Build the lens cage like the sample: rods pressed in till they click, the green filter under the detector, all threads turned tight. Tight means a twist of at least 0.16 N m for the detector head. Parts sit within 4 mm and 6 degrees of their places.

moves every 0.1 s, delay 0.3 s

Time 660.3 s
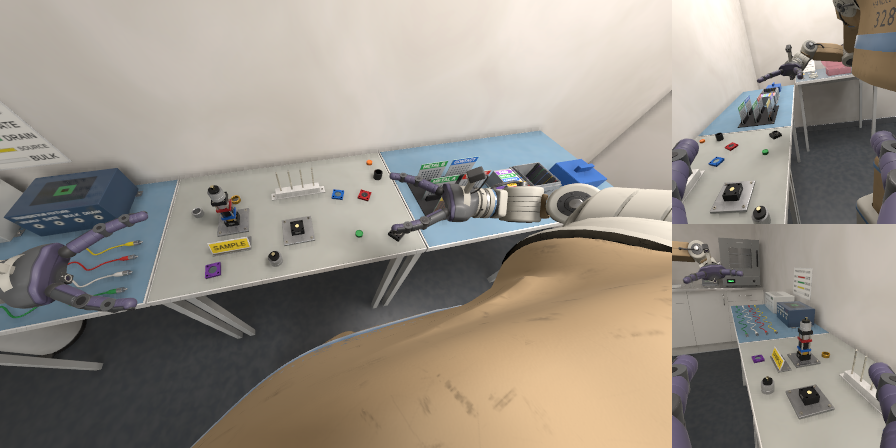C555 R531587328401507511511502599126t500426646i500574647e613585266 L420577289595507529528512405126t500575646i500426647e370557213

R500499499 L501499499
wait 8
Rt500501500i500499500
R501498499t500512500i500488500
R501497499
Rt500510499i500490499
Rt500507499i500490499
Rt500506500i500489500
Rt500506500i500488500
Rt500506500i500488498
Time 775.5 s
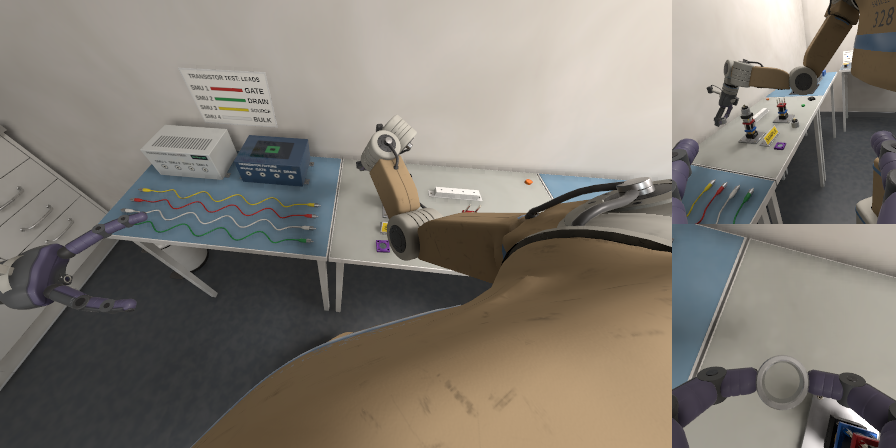C555 R533625398494586550599500513029t500476629i500521631e543592310 L420578289595507529528512405126t500575646i500426647e374562216

R545480474499504500500e550495492
R546484473499505500500e544496488
R547489473499505500500e533501481
R549495473499505500500e527504476
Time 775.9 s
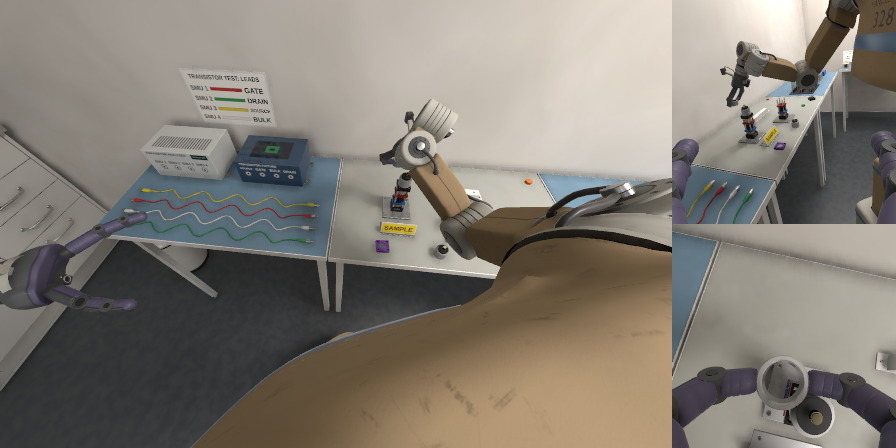C555 R549612389496586551600500508029t500476629i500521631e571593311 L420578289595507529528512405126t500575646i500426647e373562216

R549500473499505499500e523504474
R546506474499505499500e511509472
R544510476500505499500e503512472
R539511479500504499500
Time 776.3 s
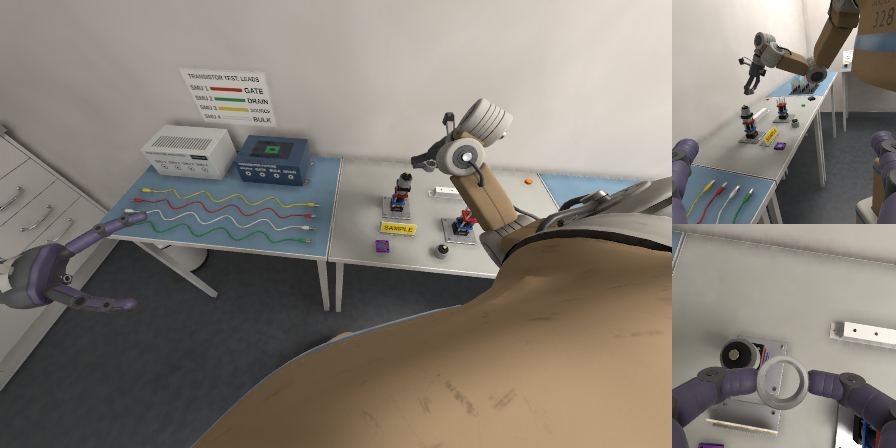C555 R569608377498586551600501502029t500476629i500521631e587593303 L420577289595507529528512405126t500575646i500426647e373562217

R535511481499504499500
R532512482499504499500e490509483
R530514483500504499500e484511485
R528517484500504499500e484510489
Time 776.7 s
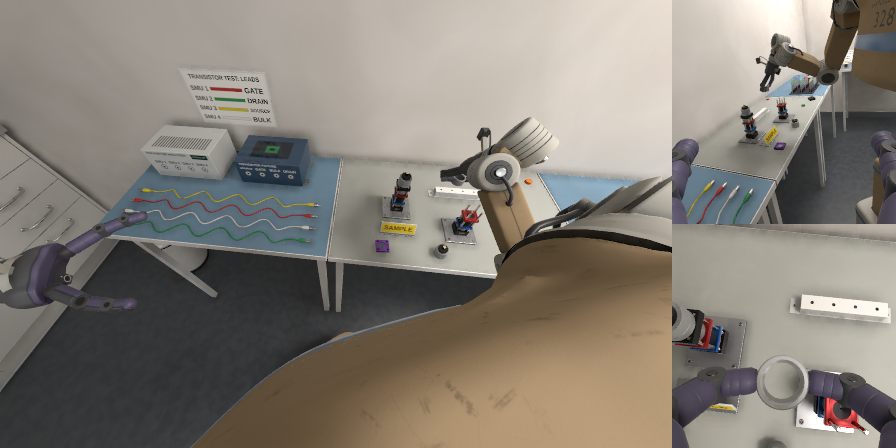C555 R587612368501586551600501496029t500476629i500521631e590598291 L420577289595507529528512405126t500575646i500426647e373562217

R526520485e483508493
R518520489499502499500e478507498
R509516495t500505499i500491496e476506502
R504509498e484504502
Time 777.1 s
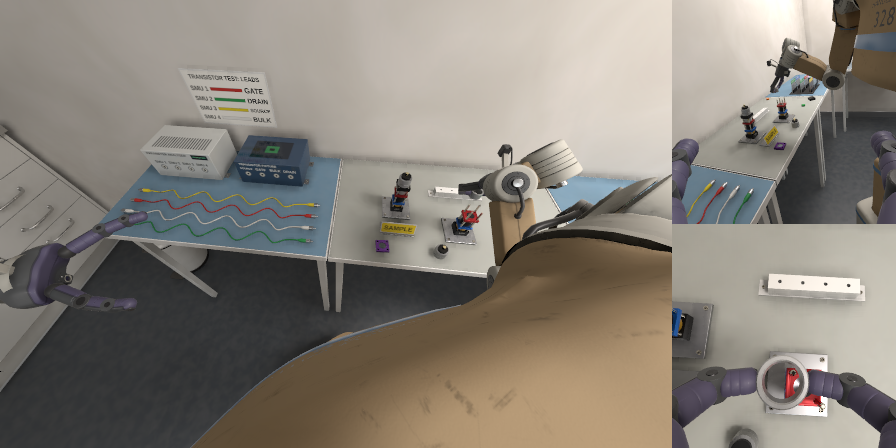C555 R600618361503586551600501491029t500476629i500521631e584602284 L420578289595507529528512405126t500575646i500426647e373562217

hold
R501499498500501499500
hold
hold
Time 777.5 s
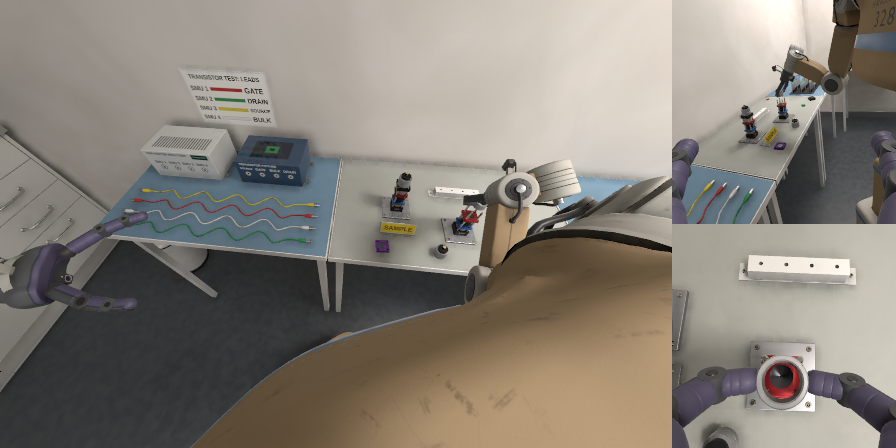C555 R605626358504587550599501490029t500476630i500521630e575605285 L420578289595507529528512405126t500575646i500426647e373562217

hold
hold
R500499499
R499499499
hold
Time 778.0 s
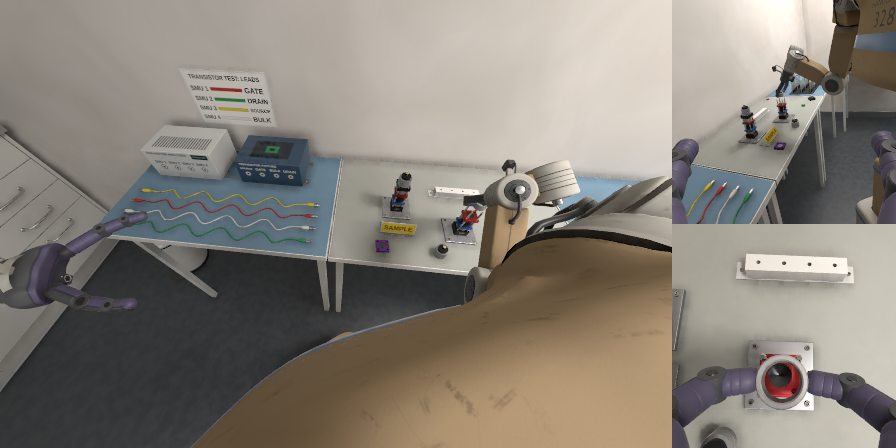C555 R605626358506587550599500489029t500476630i500521630e575605284 L420578289595507529528512405126t500575646i500426647e373562217

R500499499
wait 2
R500501500
R501504501
R501506501
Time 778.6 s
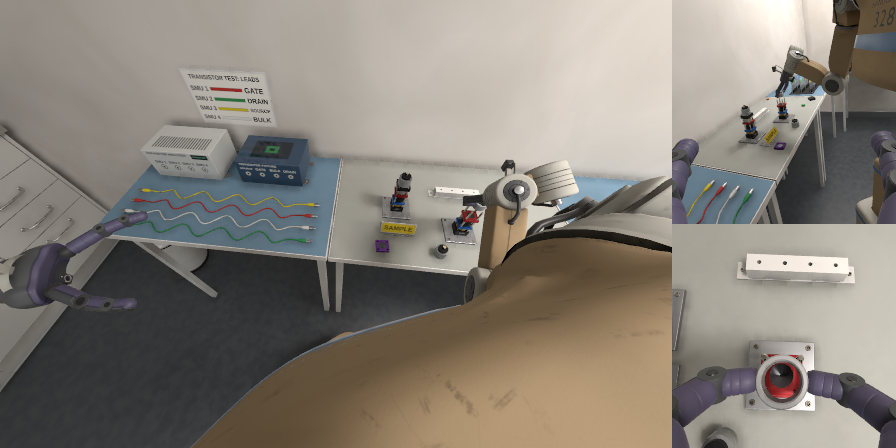C555 R604626358506587550599500489029t500476630i500521630e575605284 L420578289595507529528512405126t500575646i500426647e373562217

R500507500
R500510499
R501514499
R501514499
